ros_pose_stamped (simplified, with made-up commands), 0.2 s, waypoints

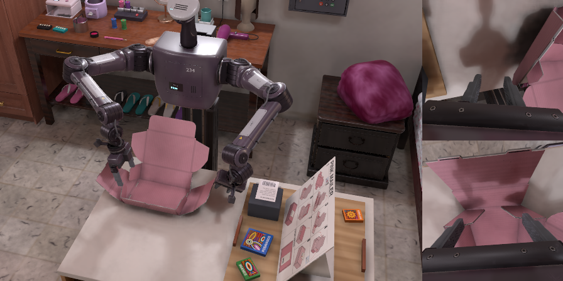R 510 -127 92, 0 18 -98, -100 1 0, 106. L 473 264 83, -38 -40 -84, 15 -92 37, 40. Base. Camera 1827 581 1450, -75 -20 -63, -27 96 1
right_pose: {position: {x: 0.5103, y: -0.1270, z: 0.0918}, orientation: {x: -0.699, y: 0.709, z: 0.061, w: 0.064}}
right_gripper: {position: 0.1055}
left_pose: {position: {x: 0.4734, y: 0.2644, z: 0.0832}, orientation: {x: 0.957, y: 0.037, z: -0.204, w: 0.201}}
left_gripper: {position: 0.0400}
base: {forward: 0.0000, left: 0.0000, turn_left: 0.000}

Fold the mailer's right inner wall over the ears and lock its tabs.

right_pose: {position: {x: 0.5113, y: -0.1267, z: 0.0843}, orientation: {x: -0.699, y: 0.709, z: 0.062, w: 0.064}}
right_gripper: {position: 0.0795}
left_pose: {position: {x: 0.4733, y: 0.2643, z: 0.0830}, orientation: {x: 0.957, y: 0.037, z: -0.204, w: 0.202}}
base: {forward: 0.0000, left: 0.0001, turn_left: 0.000}
